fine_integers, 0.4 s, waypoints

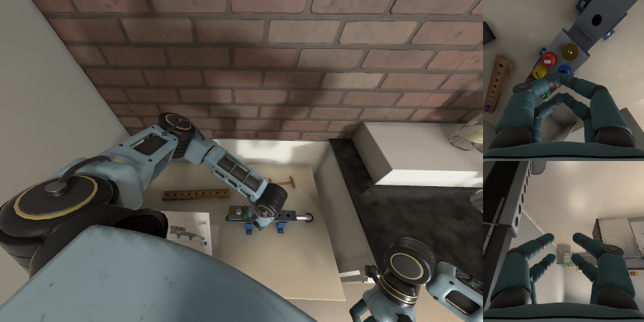R 191 -269 1063, -61 -20 -76, 31 -95 0, 26, tips 18 -21 131, 19 21 131, -19 20 131, -19 -21 131. L 333 97 977, 5 15 -99, -36 -92 -16, 0, tips 18 0 126, 19 -8 129, -19 -6 129, -19 3 130. Base. Camera 117 36 1617, 52 31 -80, 50 -86 0
19100,-26869,106298,28185,4412,-10310,2575,1804,-2083,13129,1857,2112,13122,-1857,2037,13076,-1857,-2060,13082,33250,9701,97735,-29332,5526,-294,0,1819,23,12627,1857,-814,12945,-1857,-552,12938,-1857,332,12951,0,0,0

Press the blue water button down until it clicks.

19085,-26833,106296,28181,4410,-10317,2573,1803,-2077,13133,1857,2157,13149,-1857,2013,13062,-1857,-2071,13077,33459,10395,97581,-32259,6107,684,0,1821,-2505,10884,1857,3662,9046,-1857,3721,8996,-1857,-3907,8907,-5,1,-1
